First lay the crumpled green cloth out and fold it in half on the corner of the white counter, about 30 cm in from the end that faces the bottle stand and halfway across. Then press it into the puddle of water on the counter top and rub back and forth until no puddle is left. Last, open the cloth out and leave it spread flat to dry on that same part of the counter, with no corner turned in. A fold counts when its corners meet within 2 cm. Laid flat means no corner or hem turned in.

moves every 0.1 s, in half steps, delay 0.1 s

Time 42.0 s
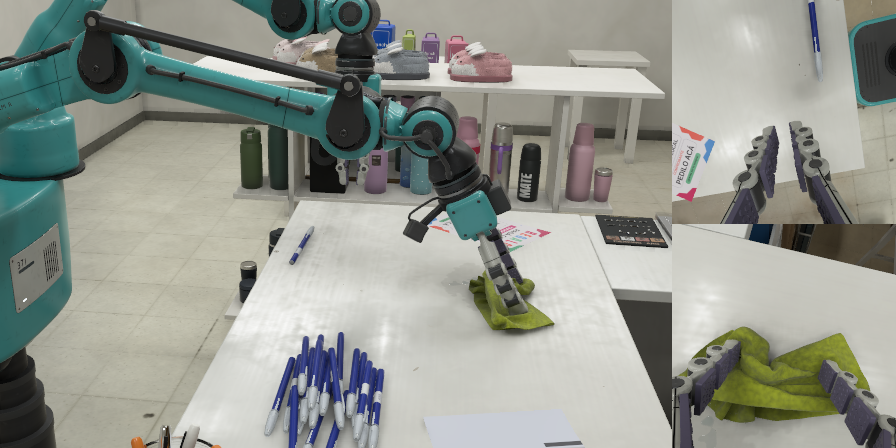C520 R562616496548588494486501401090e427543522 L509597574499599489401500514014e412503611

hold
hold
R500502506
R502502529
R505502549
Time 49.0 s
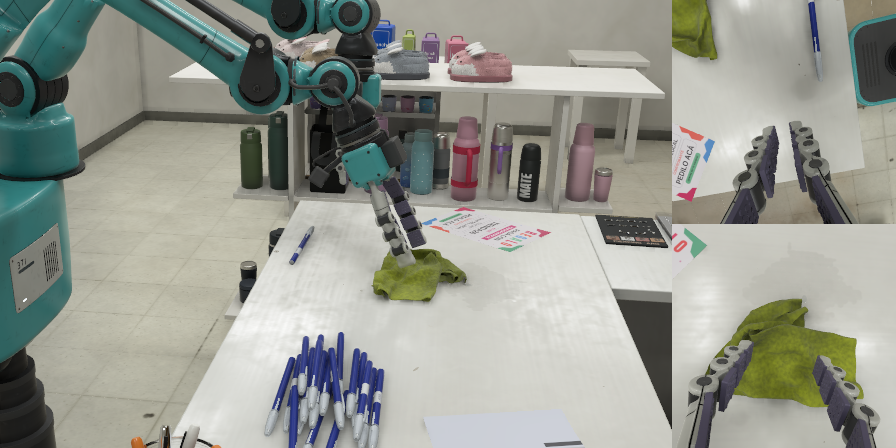C520 R529608521541590486466501406067e407508536 L509597574499599489401500514014e412503611

R554510452506568513500
R545532459505556510500
R528544472502538505500
R514544486
R502530494500508500500
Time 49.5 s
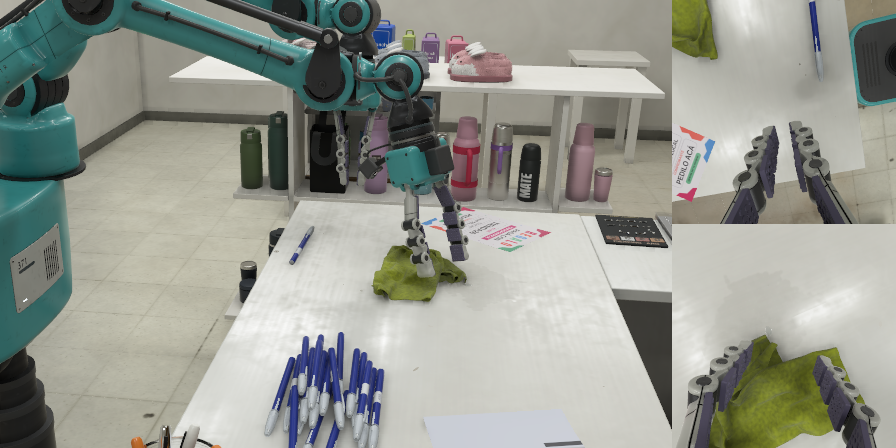C520 R539610513524594476429500429067e420524535 L509597574499599489401500514014e412503611

hold
hold
hold
hold
R503500493
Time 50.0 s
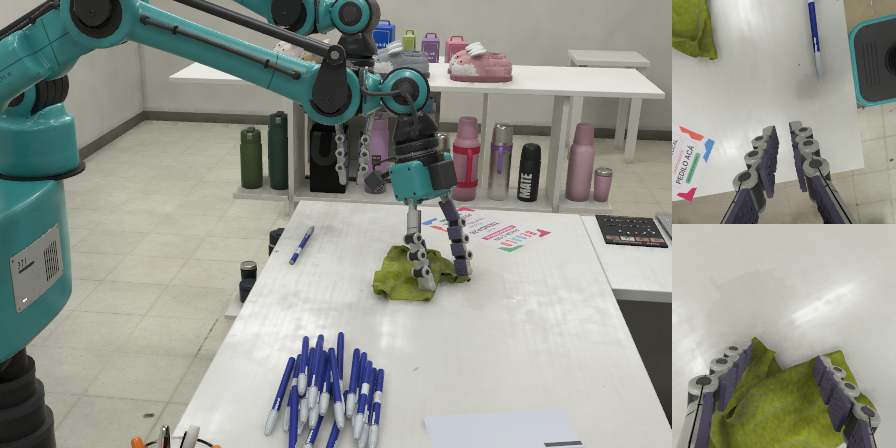C520 R540614512523594475427500432067e422527535 L509597574499599489401500514014e412503612

R510500478
R518500464
R523502455
R526502465
R528502487
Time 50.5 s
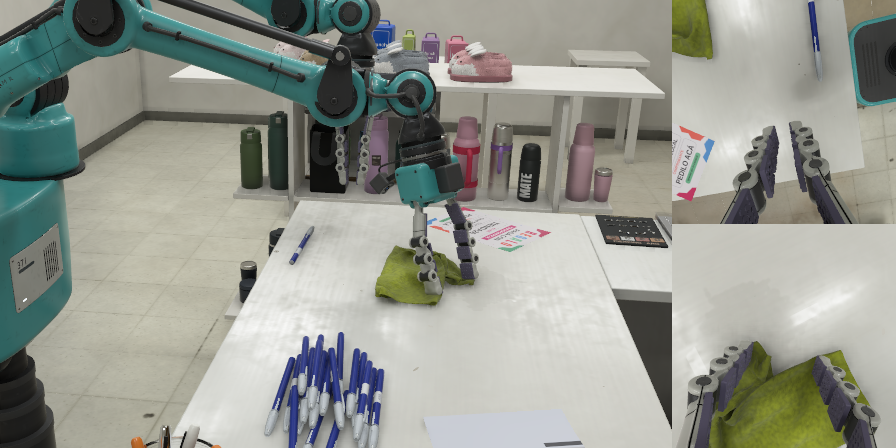C520 R542614508523594475427500432067e423530533 L509597574499599489401500514014e412503611

R533500508
R534502523
R531502526
hold
R510492512
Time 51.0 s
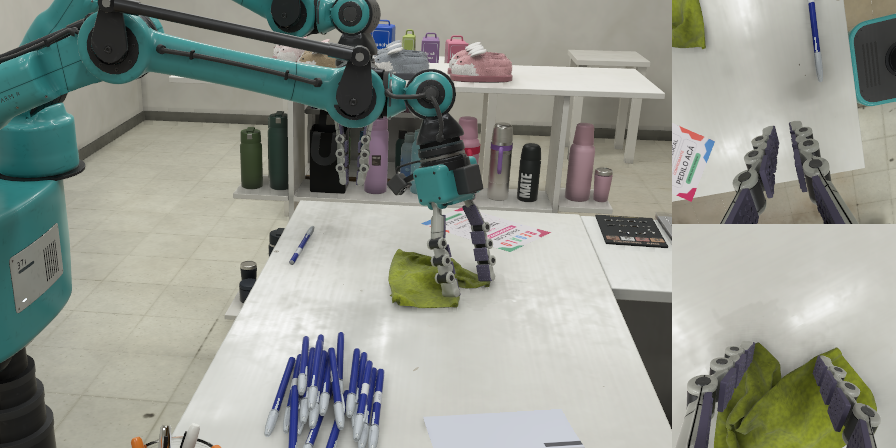C520 R548614508522594475427499432067e428539533 L509597574499599489401500514014e412503611

R504478506
R500464504
R497448503
R495452502
R497466501
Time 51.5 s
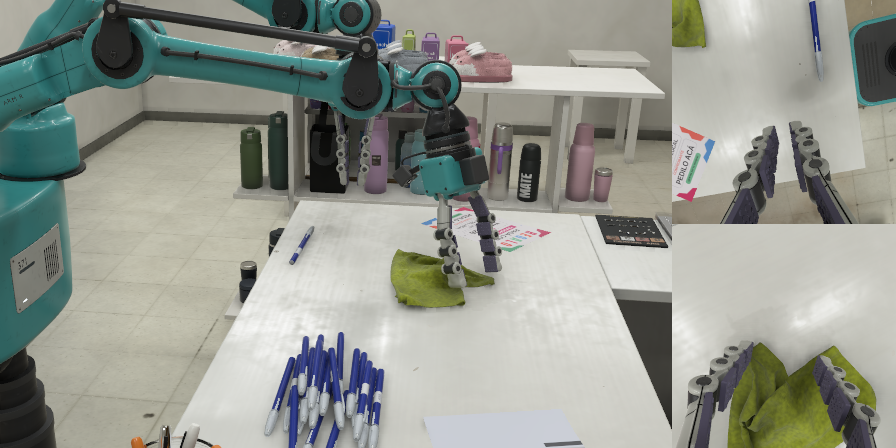C520 R549611509523594475427500432067e428540534 L509597574499599489401500513014e412503612

hold
hold
hold
hold
R493492497496484500460 L503498493501500498500
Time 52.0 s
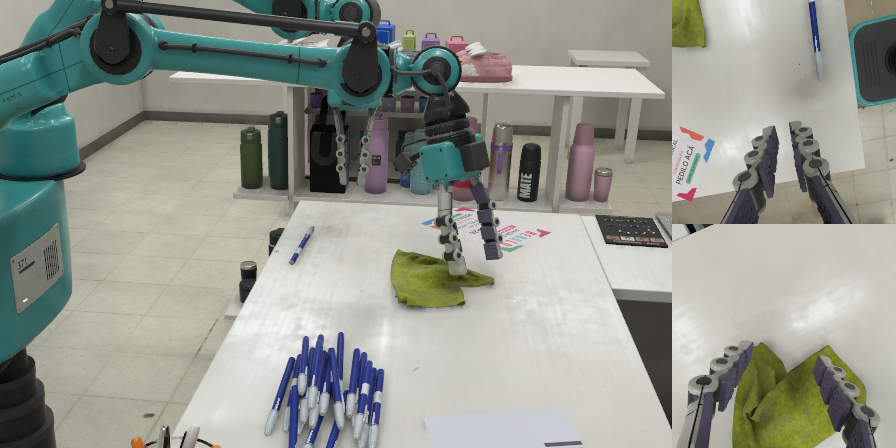C520 R550607509523594475427500432067e427539534 L509597574499599489401500514014e412503612

R488488493492466504460 L508498484500500494500
R481484489486442508460 L517500472502500490500
R475482486483426511460 L519500466502500488500
R474480484481416512469 L523500462502500488500
R474480484481412512500 L524502460503498486500
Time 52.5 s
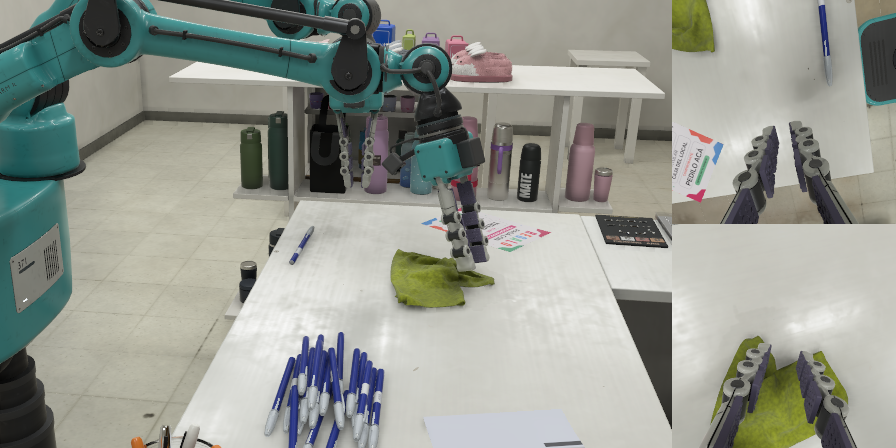C520 R547605508527593476446494416026e424532533 L511598571503599489401504514014e412504610

R475480482479412511500 L524502460503498486500
R474480484479410511500 L524502460503500486500
R474478484479410511500 L524500460503500486500
R472478483481410512500 L525502460503500486500
R475482482480410514500 L528502455501500485500
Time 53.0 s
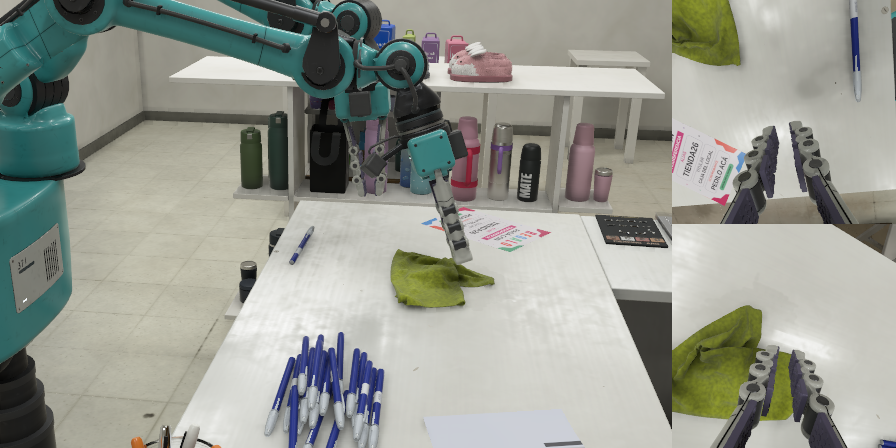C520 R543602504533593481504478402013e418521531 L516599563511599492402512513014e413506606

R475486482478410513500 L531504450501498485500
R475492482479410511500 L536504443501498485500
R475498482479410511500 L542504434501498485500
R475502482481410512500 L545504429503500486500
R477504483481412512500 L546506428503500486500
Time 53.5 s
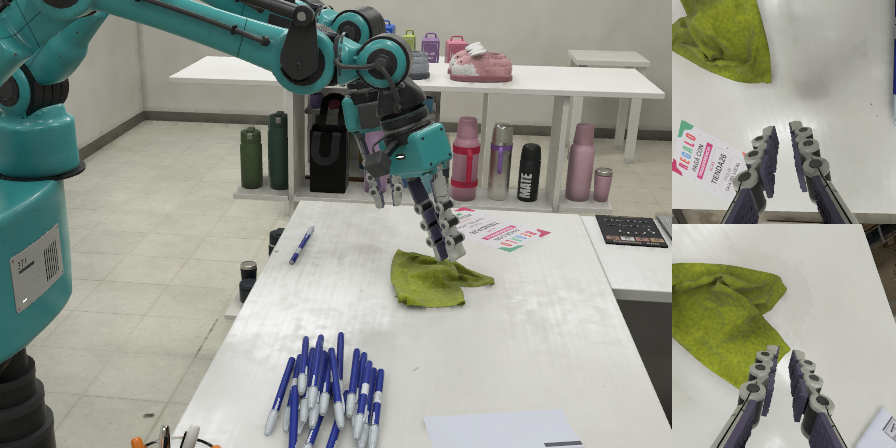C520 R538600501534593488556469423013e414516527 L522600554519598493403520513014e416511601

R478504485481418512500 L544506433503500486500
R479502488481426510500 L539506440500500487500
R482500491486438508500 L531504452500500489500
R486500493489452507500 L525502462499500491500
R491498495494470504500 L514500475500500494500
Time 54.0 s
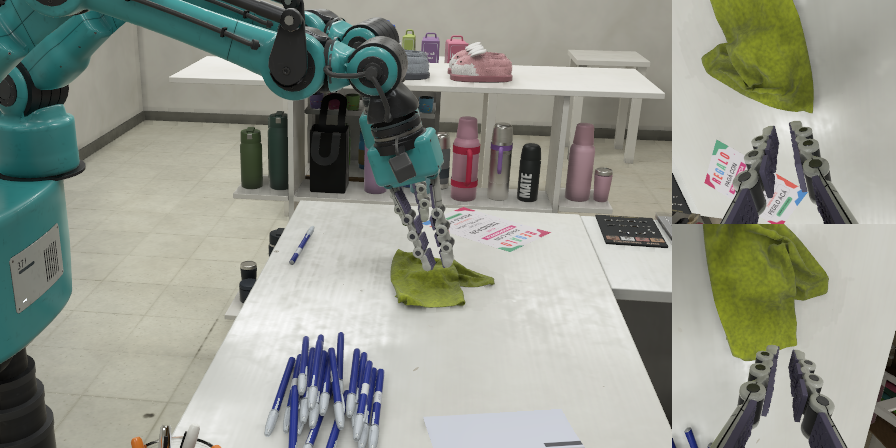C520 R534602497532595495591468473013e412516524 L532602539528596495405528513014e421521593

R494498500497484503500
L501496498
R497496503
hold
hold
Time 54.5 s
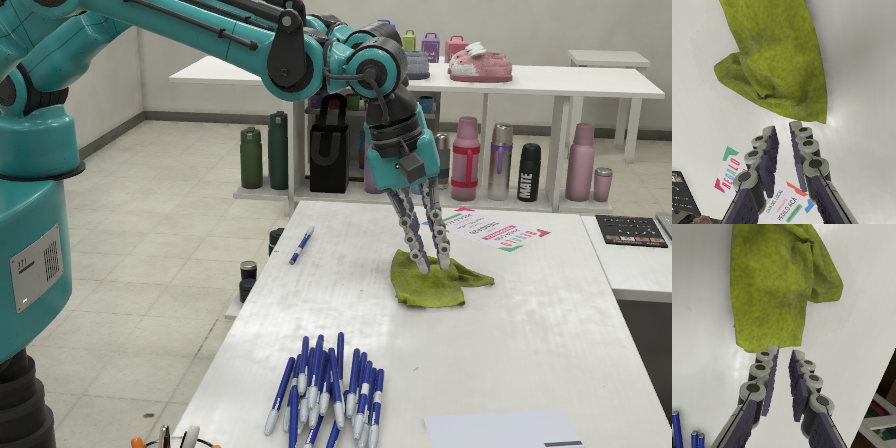C520 R533602497530595497594469487013e412516524 L534602536530595496406531513014e422523591

hold
hold
L499496504
hold
L500496504
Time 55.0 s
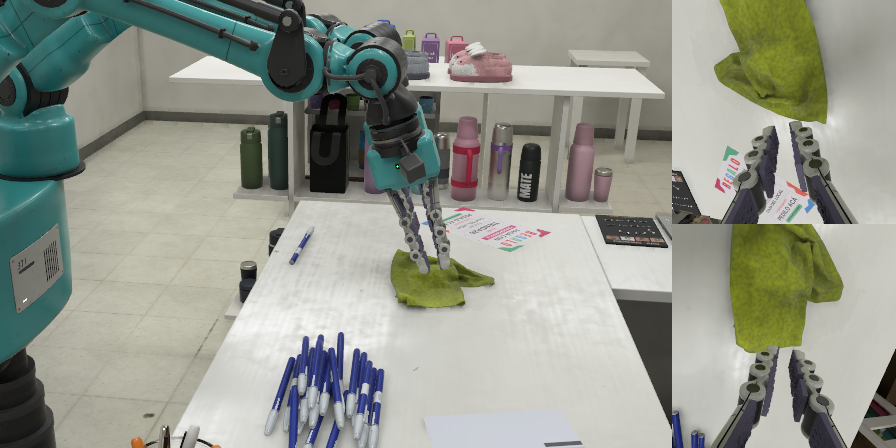C520 R533602496530595497594469487013e412516524 L534602536530595496406531513014e422523591

L499496504
hold
hold
R496500500500498504505 L497500503495502507504
R492506499500498511500 L495504502491502514500
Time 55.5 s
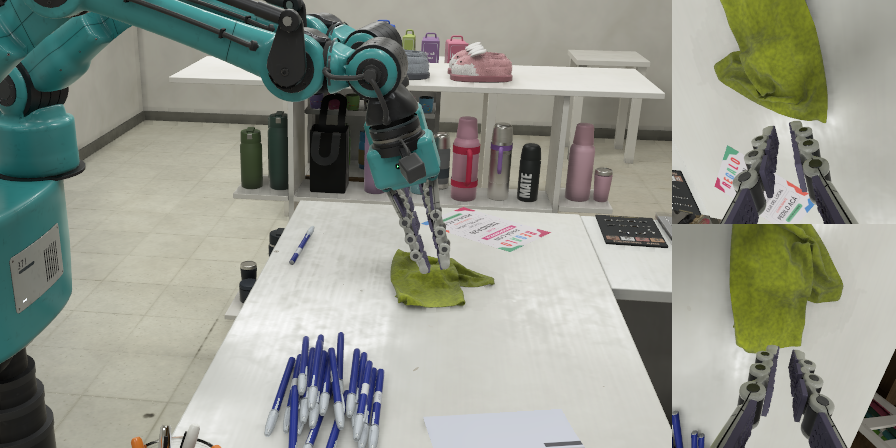C520 R533602497530595497594469487013e412516524 L534602536530595496406531513014e422523591

R491514497501496520500 L494512504483504522500
R489518496501496526500 L493518502479506528500
R487522495502496529500 L493520502473506533500
R485522494502496529500 L492520504472506534500
R485522494501496530500 L490520503472506534500
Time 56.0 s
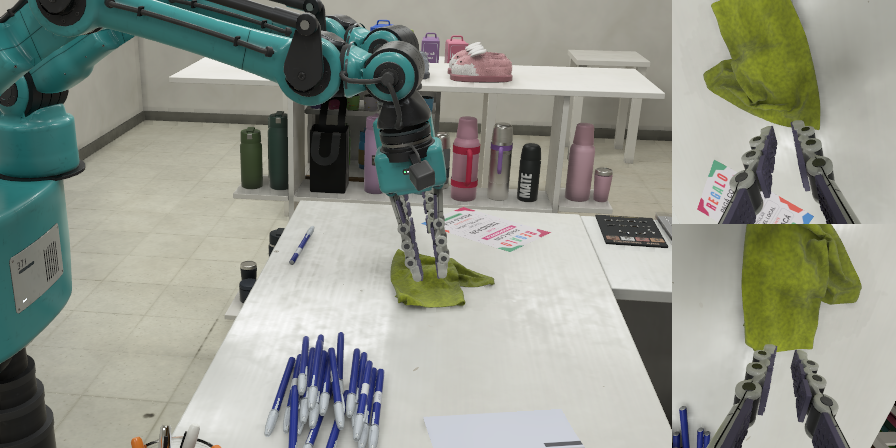C520 R532605496518598498598481489018e417523522 L533605536517597485403519513018e427528594

R485524494502496529500 L490522503475506533500
R486528497502496524500 L490528503479506527500
R490534498 L492532504485504518500
R491532501501498509500 L495530502
R495526502 L495524502
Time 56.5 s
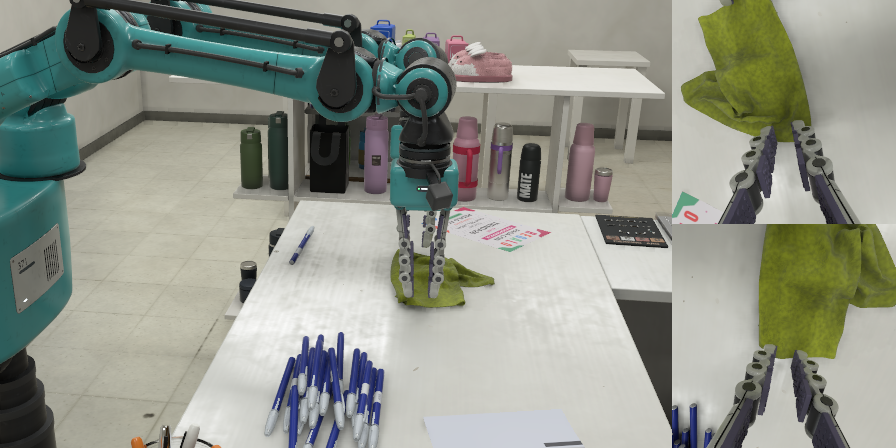C520 R530610494502600500600498491018e424537520 L532610536497596471401502515018e434541597

L497516501
hold
hold
R499502502
hold
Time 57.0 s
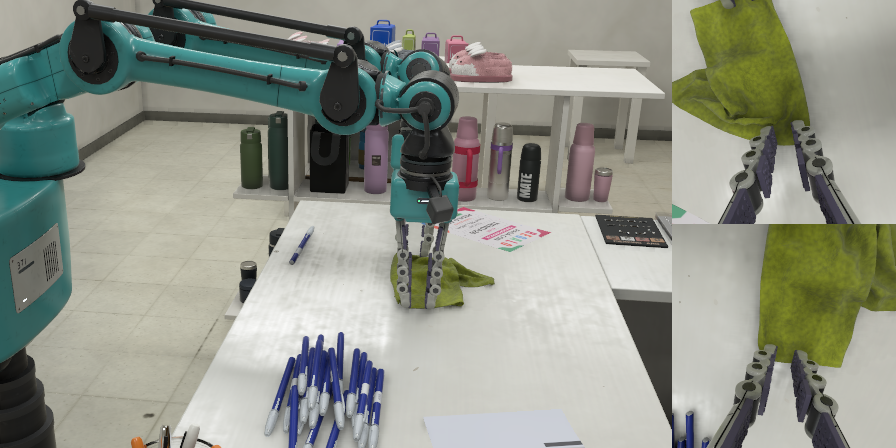C520 R529614494499600500600501492018e426540520 L531614536495595468401500515018e435543597

hold
R499502502500500500491 L499502502500500500491
R499502502500500500491 L499502502500500500491
R499504502500500500491 L499502502500500500492
L497502501500500500495
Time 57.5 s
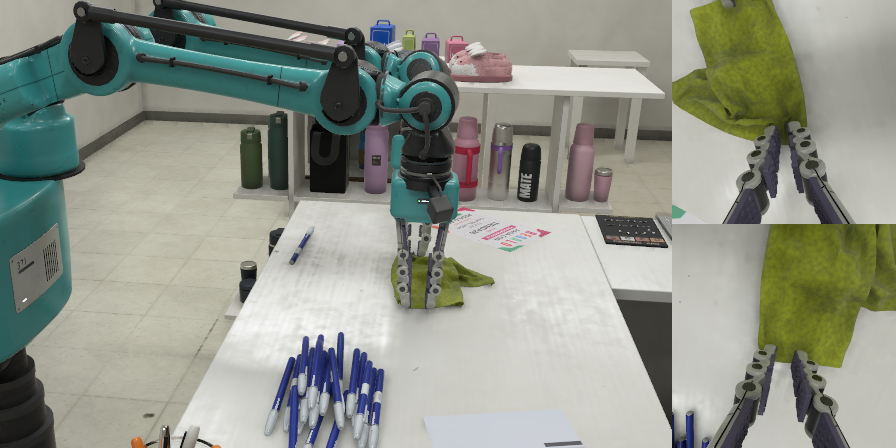C520 R529614494499600500600501492018e426540520 L532614536494595468401499515009e436544597

hold
L497500501
R499502502499500497492
hold
hold
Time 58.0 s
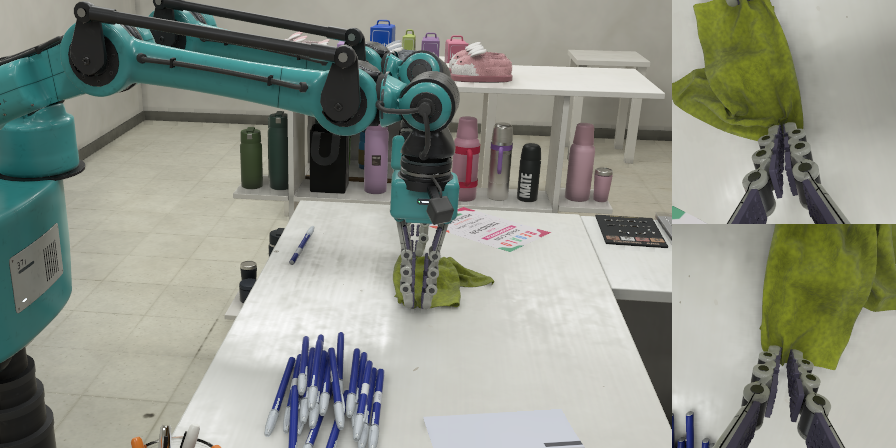C520 R529614494499600500600501492009e426540520 L531614536494595468401499515002e436544597

R499502502500500500495
hold
R499500502
hold
hold
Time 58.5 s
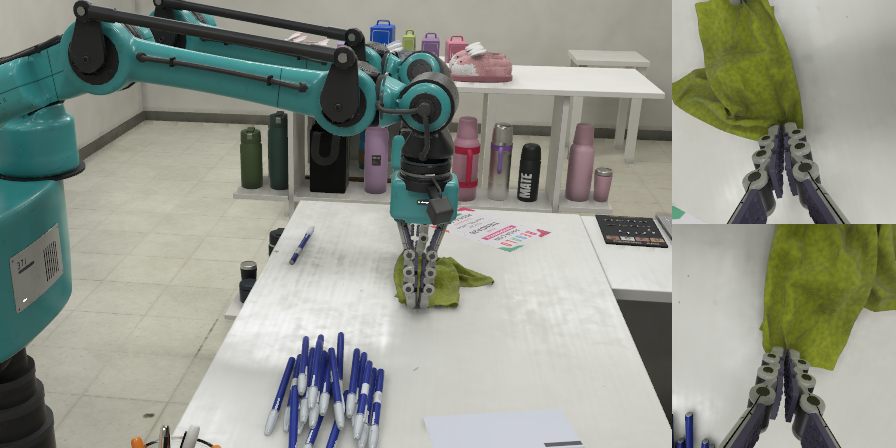C520 R529615494499600500600501492002e426540520 L531614536494595468401499515002e436544597

hold
hold
hold
hold
hold
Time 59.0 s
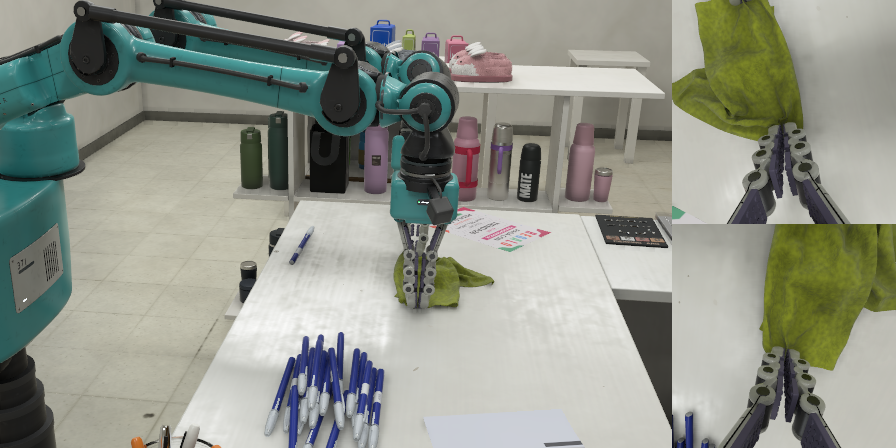C520 R529615494499600500600501492002e426540520 L531614536494595468401499515002e436544597

hold
hold
hold
hold
hold
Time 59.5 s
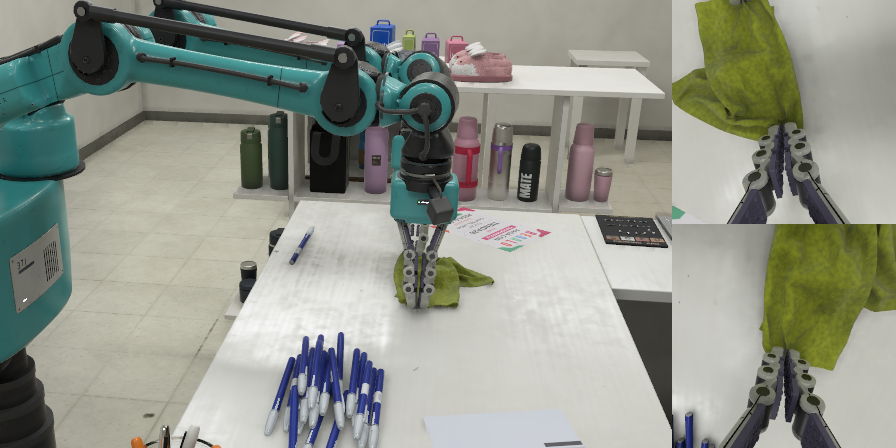C520 R529615494499600500600501492002e426540520 L531614536494595468401499515002e436544597

hold
hold
hold
hold
hold
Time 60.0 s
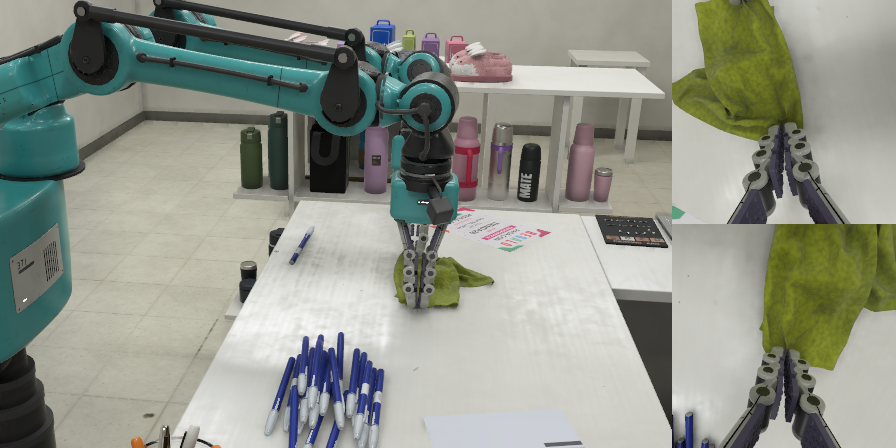C520 R529615494499600500600501492002e426540520 L531614536494595468401499515002e436544597

hold
hold
hold
hold
hold
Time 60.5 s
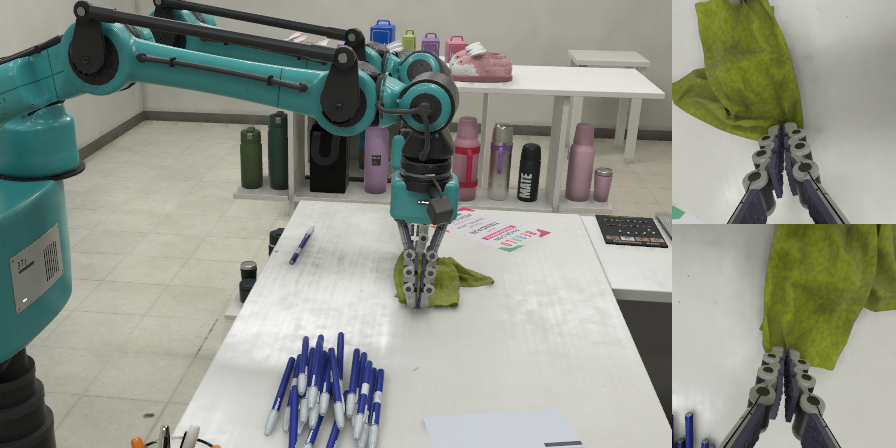C520 R529615494499600500600501492002e426540520 L531614536494595468401499515002e436544597

hold
hold
hold
hold
hold
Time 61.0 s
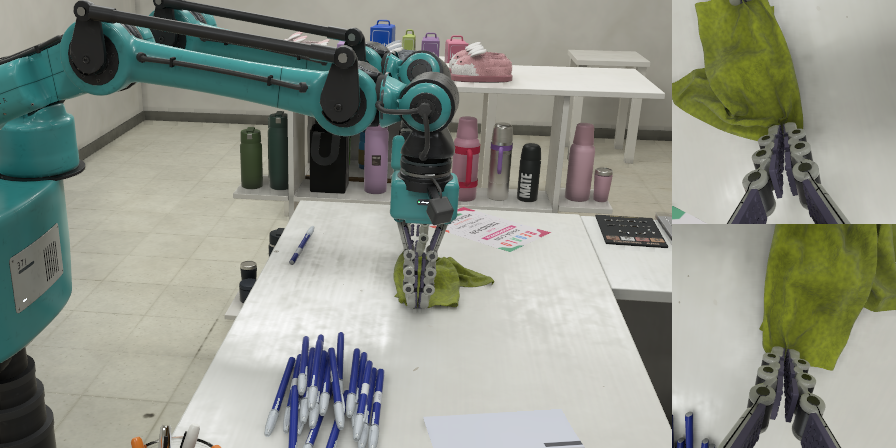C520 R529615494499600500600501492002e426540520 L531614536494595468401499515002e436544597

hold
hold
hold
hold
hold
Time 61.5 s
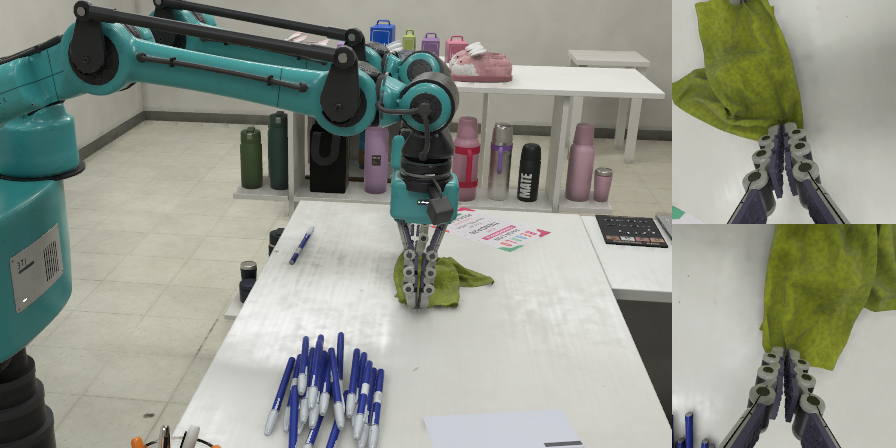C520 R529615494499600500600501492002e426540520 L531614536494595468401499515002e436544597

hold
hold
hold
hold
hold
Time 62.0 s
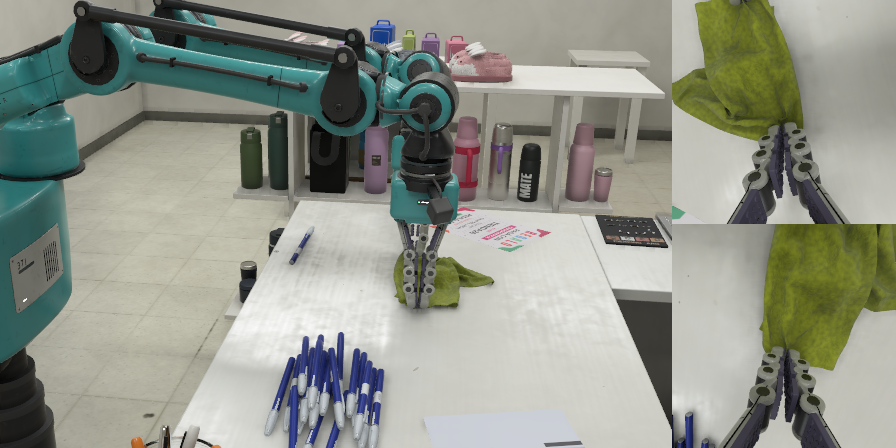C520 R529615494499600500600501492002e426540520 L531614536494595468401499515002e436544597

hold
hold
R499502502
hold
hold
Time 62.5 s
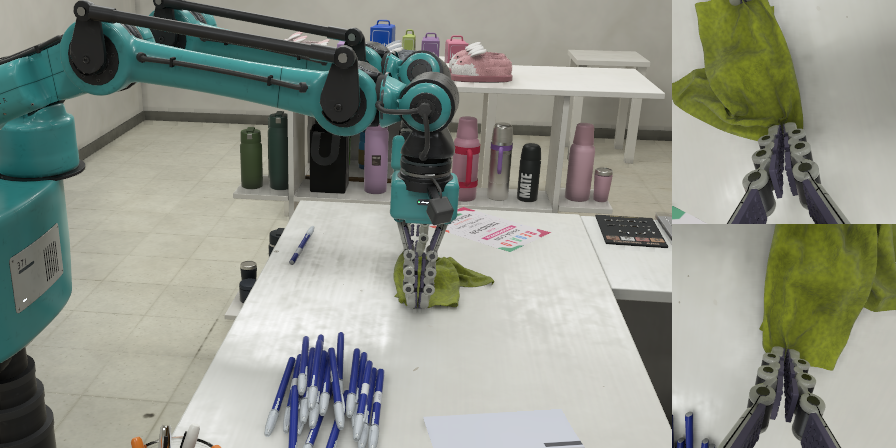C520 R529615494499600500600501492002e426540520 L531614536494595468401499515002e436544597

hold
hold
R504478501498500493500 L502478501500500496500
R508454501498500489500 L506454500499500491500
R511432500497500486500 L509432499499500487500
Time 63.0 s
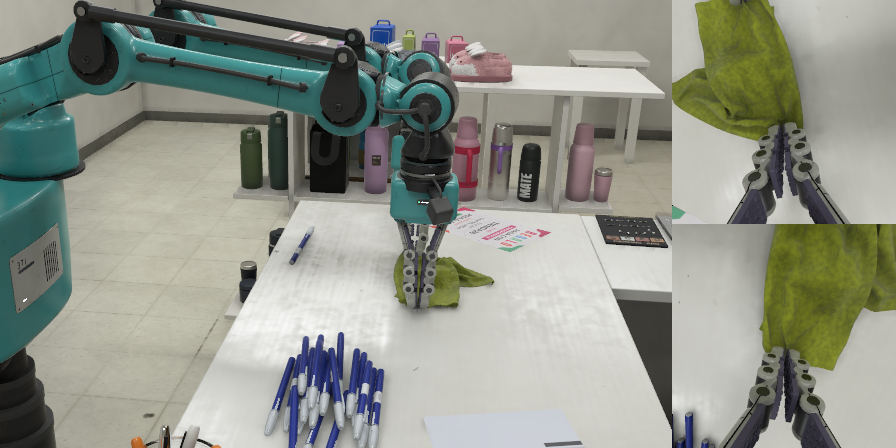C520 R529614494499600500600501492002e425539520 L532614536495595468401500515002e435543597

R508424501497500484500 L506426500497500484500
R504442501 L504444501
hold
hold
hold
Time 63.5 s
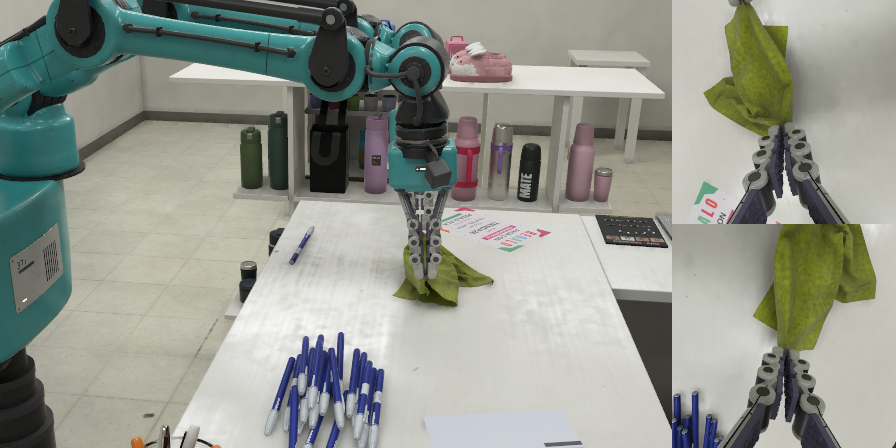C520 R531603494508600498599492492002e422531521 L533603536502594467401507515002e432535598

hold
hold
hold
hold
hold
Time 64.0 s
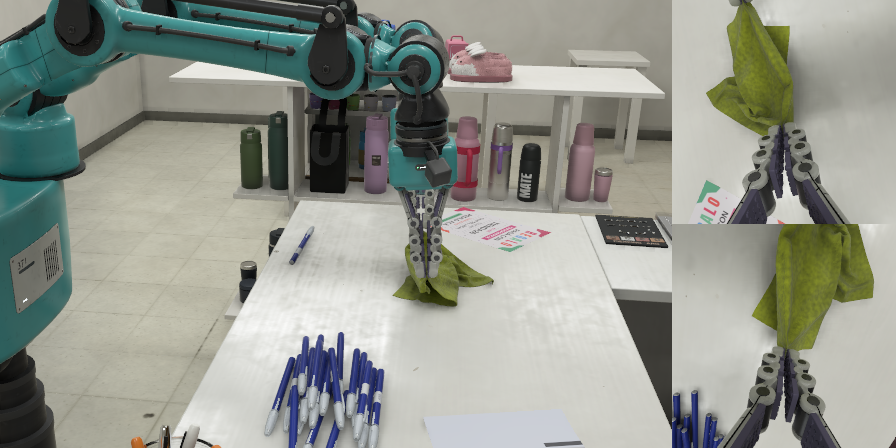C520 R531603494508600498599492492002e422531521 L533603536502594467402508515002e432535598

hold
hold
hold
R504472506500502494500 L507472509500500494500
R510444512499504487500 L516444514498500489500
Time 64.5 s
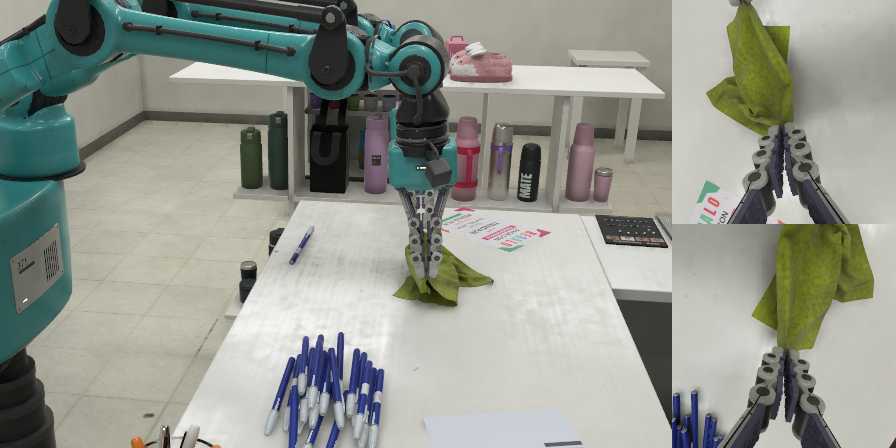C520 R531603494508600498599492492002e422531521 L534603536502594467402508515002e432535598

R518408520499504480500 L528408523497498480500
R524384526497506473500 L536384528495498474500
R534372528497506469500 L549372529495498468500
R546374526497506463500 L560372527494498464500
R562390517496504458500 L574390519495498457500
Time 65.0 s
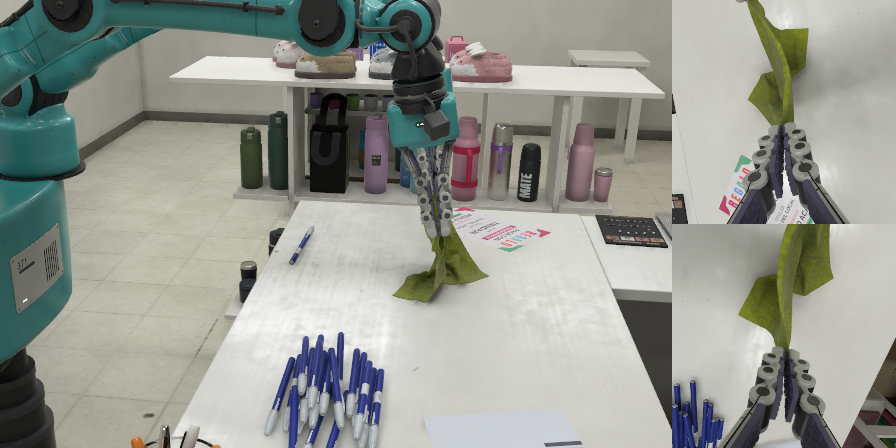C520 R534590497518598497598482489002e417522523 L538590539512593466403518515002e430528601

R574412508496504454500 L583412512493498455500
R579440500494502453500 L584440504493498455500
R577462494495502457500 L580462498493498457500
R566478495494500464500 L566478495494500464500
R551484495496500471500 L551486494496500471500
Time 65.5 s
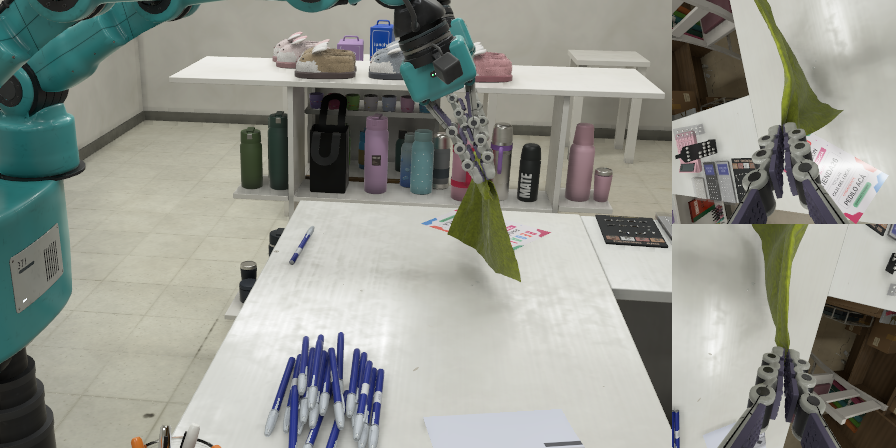C520 R549572499546589494588453488002e414517525 L555571542539584462412546513002e429526602

R531490497 L532490495496500482500
hold
hold
L499496502
hold
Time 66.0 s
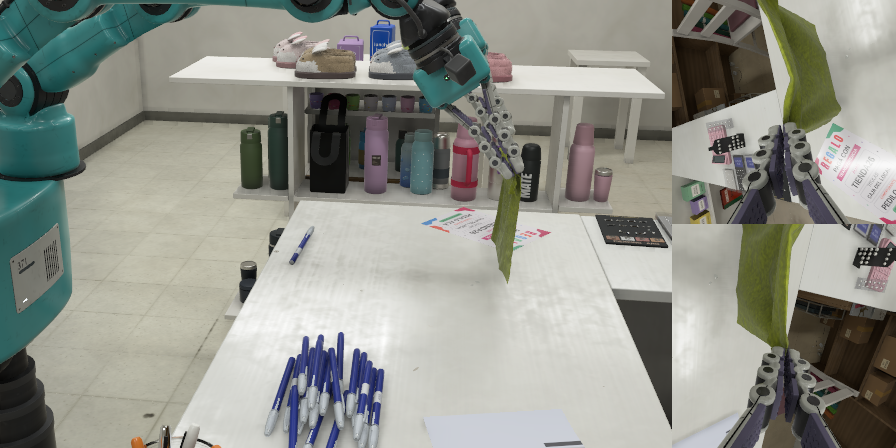C520 R556570498557582492581443488002e414517525 L562570540549578461419557512002e429527602

hold
hold
hold
hold
hold
